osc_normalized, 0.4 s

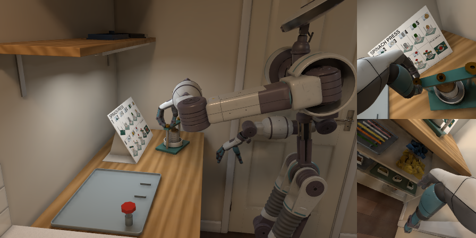R 232 -385 752, -9 -6 -99, 99 -14 -9, 119, tips 21 -14 152, 30 130 154, 6 130 155. L 627 -237 1036, 0 0 -100, -99 11 0, 22, tips 22 -35 153, 30 -78 155, 6 -76 154. Base. Camera 454 1233 1555, 7 -95 -31, -100 -8 3

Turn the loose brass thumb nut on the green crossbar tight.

[0.000, 0.000, 0.000, 0.000, 0.000, 0.000, -1.00, 0.000, 0.000, 0.000, 0.000, 0.000, 0.000, 0.000, 0.000, 0.000, -0.001, 0.002, 0.005, 0.003, -0.011, -0.542, 0.94, 0.014, -0.124, -0.049, 0.001, 0.078, -0.032, 0.001, 0.037, -0.017, 0.000, 0.000, 0.000]
